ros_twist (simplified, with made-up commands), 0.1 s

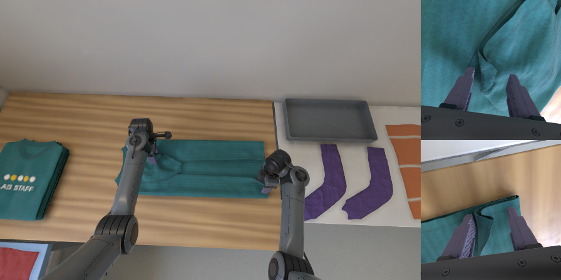R 347 -232 31, -26 0 -97, -97 0 26, 50. L 459 271 40, -26 0 -97, -96 -13 25, 50. Base. Head 2 69. Camera 216 2 899, 36 1 -93, 3 -100 0

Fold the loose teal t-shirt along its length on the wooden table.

right_twist: {linear: {x: -0.002, y: -0.001, z: 0.011}, angular: {x: 0.01, y: -0.28, z: 0.01}}
right_gripper: {position: 0.050}
left_twist: {linear: {x: -0.012, y: 0.001, z: 0.002}, angular: {x: 0.01, y: -0.36, z: -0.01}}
left_gripper: {position: 0.050}
cmd_vel: {linear: {x: 0.000, y: 0.000}, angular: {z: 0.00}}
head: {pan: 0.00, tilt: 0.00}
